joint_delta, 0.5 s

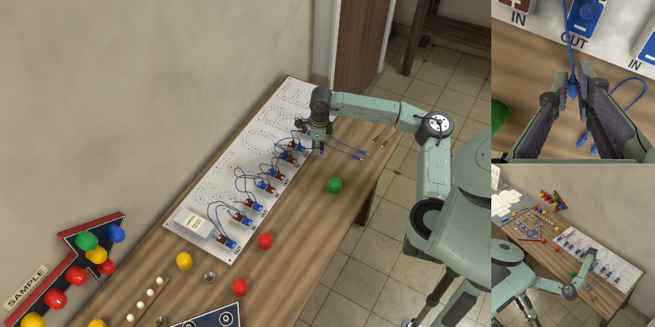R joints 78 100 -82 96 -80 96 -1, 684 -256 851, 0 0 -100, 35 -94 1, 11. Torso joints 568. Base. Camera 250 716 2102, 39 -49 -78, -84 -54 -8

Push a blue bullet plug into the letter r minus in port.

R599492630544460374576498 B500500500
